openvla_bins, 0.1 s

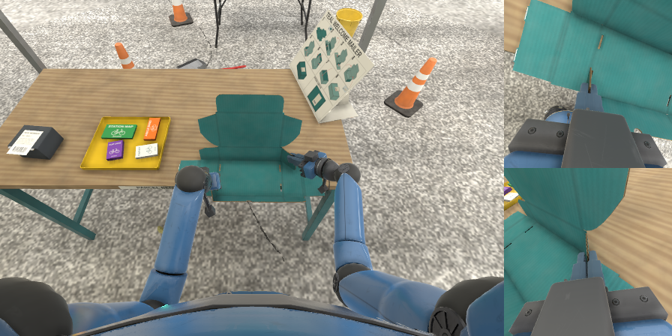R 148 -37 910, -63 -26 73, 71 -58 40, 6. L -138 55 835, 5 11 99, 99 -14 -4, 2. Base. Head 0 57. Camera 1609, 0 -54 -84

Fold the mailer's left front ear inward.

128 128 128 128 128 128 0 128 128 129 128 127 127 72 128 128 128 128 128
